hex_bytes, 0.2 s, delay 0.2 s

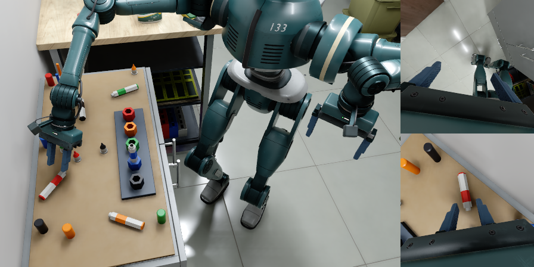R -379 872 597, -21 87 -45, -91 0 42, 39. L 350 662 536, 0 100 0, -84 0 55, 110. Base. Camera 939, 3 77 64, 100 -4 0

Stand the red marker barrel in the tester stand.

7E47F7893800800800A59800800800800800800000800800800
